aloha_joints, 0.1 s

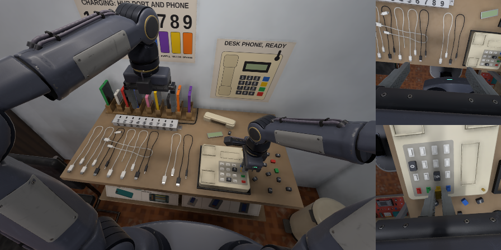R joints 0 20 13 119 -32 51 -54, 375 -170 928, 0 -1 -100, 100 -1 0, 12. L joints -27 13 -3 81 -18 94 24, 418 157 1167, 0 0 -100, 0 -100 0, 110. Torso joints 500. Base. Camera 51 9 1511, 66 8 -75, 12 -99 0
[-0.466, 0.235, -0.059, 1.415, -0.307, 1.633, 0.411, 1.00, -0.008, 0.351, 0.233, 2.077, -0.559, 0.890, -0.941, 0.11, 0.500, 0.000, 0.000, 0.000]

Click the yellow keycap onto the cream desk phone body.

[-0.466, 0.235, -0.059, 1.415, -0.307, 1.633, 0.411, 1.00, -0.007, 0.349, 0.233, 2.082, -0.561, 0.882, -0.941, 0.00, 0.500, 0.000, 0.000, 0.000]
